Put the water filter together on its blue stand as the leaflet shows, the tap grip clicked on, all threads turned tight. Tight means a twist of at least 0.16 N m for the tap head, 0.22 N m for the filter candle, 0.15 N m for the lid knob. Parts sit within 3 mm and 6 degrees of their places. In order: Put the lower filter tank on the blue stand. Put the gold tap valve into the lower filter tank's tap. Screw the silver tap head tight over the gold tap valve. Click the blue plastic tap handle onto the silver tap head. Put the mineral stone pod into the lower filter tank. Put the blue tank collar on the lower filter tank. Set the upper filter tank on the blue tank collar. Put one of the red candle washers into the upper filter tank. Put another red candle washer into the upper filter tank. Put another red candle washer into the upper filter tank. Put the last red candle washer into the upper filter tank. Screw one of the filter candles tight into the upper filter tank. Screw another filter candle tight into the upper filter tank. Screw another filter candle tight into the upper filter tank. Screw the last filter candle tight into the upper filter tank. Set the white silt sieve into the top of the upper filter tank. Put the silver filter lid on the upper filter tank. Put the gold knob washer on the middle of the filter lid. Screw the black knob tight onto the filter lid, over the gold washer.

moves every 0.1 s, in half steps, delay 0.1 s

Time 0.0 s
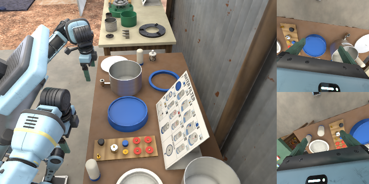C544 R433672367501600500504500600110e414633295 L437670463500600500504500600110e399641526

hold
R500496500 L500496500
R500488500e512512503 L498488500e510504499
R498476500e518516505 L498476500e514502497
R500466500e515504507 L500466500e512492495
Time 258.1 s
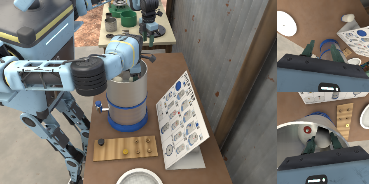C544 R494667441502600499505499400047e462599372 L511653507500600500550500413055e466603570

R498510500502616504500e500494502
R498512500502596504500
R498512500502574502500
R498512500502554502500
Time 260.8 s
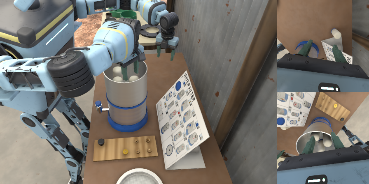C544 R490643423501600500433501426054e455585355 L537673496500600500591500458068e482609550

R482512411500448500500 L574552471500452498500
R482524411500448502500 L568556471500454498500
R482532417500452502500e457520435 L553564478500464498500
R485532425498458500500 L535570485500478498500
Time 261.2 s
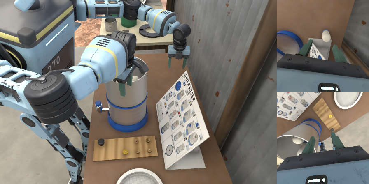C544 R486645406501600500462501407054e447589337 L551683490499600500599501489068e490616532

R486526443498468500500 L520568495500488498500
R491520461500478500500 L508560497
R497510480500488500500 L502544500
R500504494500496500500 L500530500
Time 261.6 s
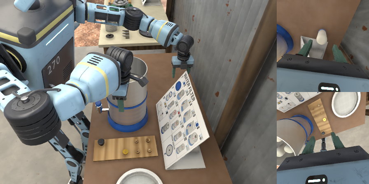C544 R483652391500600500490500401054e439593328 L558698487500600500600500505068e491624520

L500516502
hold
hold
hold
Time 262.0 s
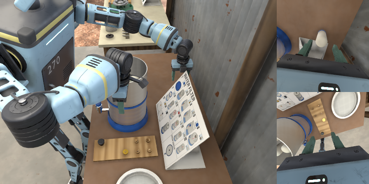C544 R483652390500600500494500400054e439593327 L558704487500600500600500505068e490627519

hold
L499522492
L497542484
L495556488
L500556496
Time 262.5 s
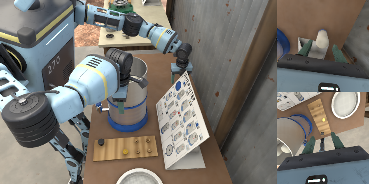C544 R483652390500600500494500400054e439593327 L557708485500600500600500505068e490629516

L500548500
L502532500
L502514500
hold
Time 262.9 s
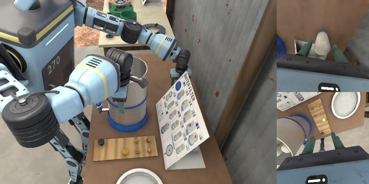C544 R483652390500600500494500400054e439593327 L557718485500600500600500505068e489635507

hold
L500502500500500500460
L500502500500500500460
L500500500500500500460
L500500500500500500460
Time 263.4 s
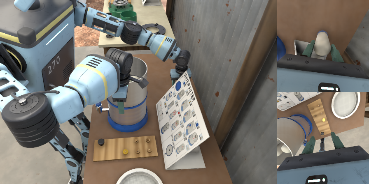C544 R483652390500600500494500400054e439593327 L557719485500600500600500505048e488636505

L500500500500500500490
L500500500502500500490
L500500500502500500490
hold
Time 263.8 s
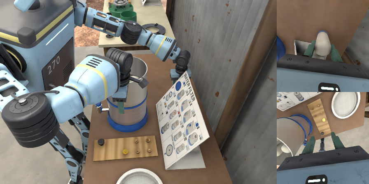C544 R483652390500600500494500400054e439593327 L557719485500600500600500505047e488636505

hold
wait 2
L500474500
L498444500e512462557
L500410502e513442567
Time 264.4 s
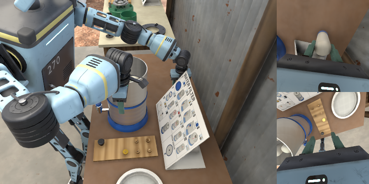C544 R483653390500600500493500400054e439593327 L557717485500600501600500505047e489635508

L498392500498500502500e510438561
L498380500e508436552
L498374498e505436540
L500372498e502436530
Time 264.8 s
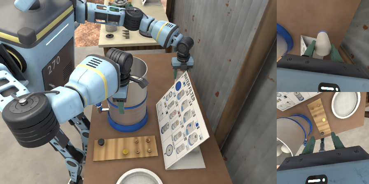C544 R483653390500600500494500400054e439593327 L557695485500600500600500505047e491622521

L498376498e501440520
L500376500e501442512
L500372498500498500500e498440506
L494378496500494500500e498444504
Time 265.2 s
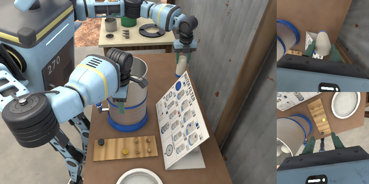C544 R483652390500600500493500400054e439593327 L557667485500600500600500505047e492608526

L486384495500488500500e496446504
L467412488500468500500e491458517
L451440481500448500500e488470529
L440462478500440500500e488482533
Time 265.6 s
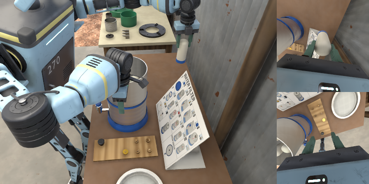C544 R483652390500600500494500400054e439593327 L555645484500600500599500513047e491597529

L438468478498436500500e488486533
L436466476498434500500e488484527
L436470476500436502500e489486521
L438468476500436502500e491484517
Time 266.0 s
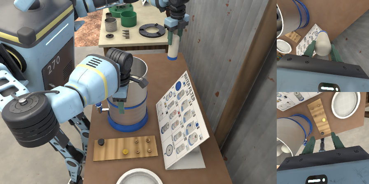C544 R483652390500600500493500400054e439593327 L540636479501600500580499560047e488593536

L438472476500436502500e491484515
L438468476500434500500e491480513
L436466476500434500500e491480511
L436472476500436500500e492482507
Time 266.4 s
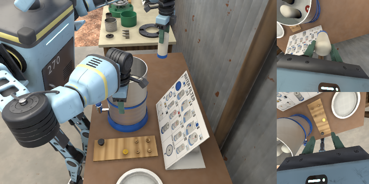C544 R483652390500600500494500400054e439593327 L526629474500600500542500591047e486589539

L438472476498434500500e492478505
L438482476498434500500e494482502
L436494476500434500500e496486500
L436496476500432500500e496482498
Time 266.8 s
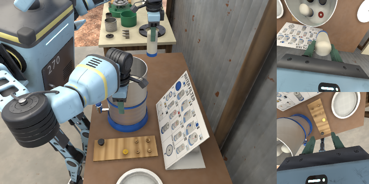C544 R483653390500600500493500400054e439593327 L513624469500600500495500600047e484585540

L436498476500432502500e496482496
L436500476500434500500e496480494
R500498500 L438506476500436500500
L451542481500448502500
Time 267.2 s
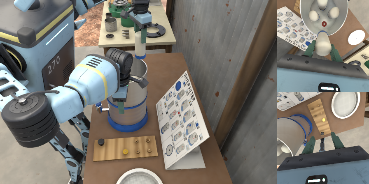C544 R483652390500600500494500400054e438593327 L498623464501600500447500585047e483581539

L467574488498464500500
L484590495500482500500
L496588498500494500500
L500574500
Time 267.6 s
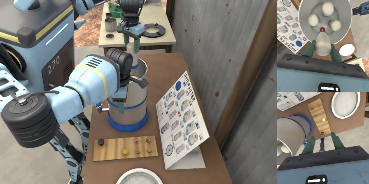C544 R483652390500600500494500400054e439593327 L490637461500600500425500566047e485585539

L500560500e504524502
L500542500
L500528500
L500516500
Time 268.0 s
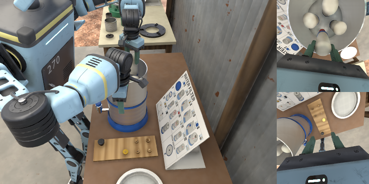C544 R483652390500600500493500400054e438593327 L490651461500600500425500566047e486591539

hold
hold
hold
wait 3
L500518500
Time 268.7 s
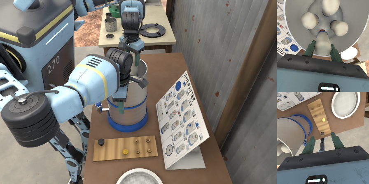C544 R483652390500600500494500400054e438593327 L490653461500600500425500566047e487592539

L502540502
L502548502
L502542502
L502530500
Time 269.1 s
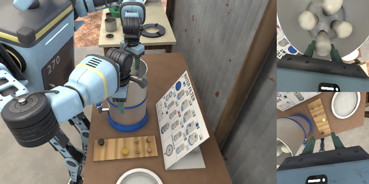C544 R483652390500600500494500400054e438593327 L491660461500600500425500566047e487596538

L500520498498500500500
L500516500
L500514502
L500510500
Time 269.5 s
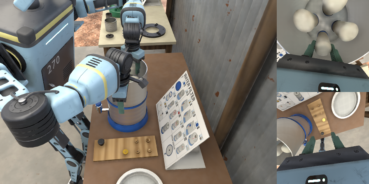C544 R483652390500600500494500400054e438593327 L491666461500600499425501566047e487599538

L500506500
L500502500
hold
hold
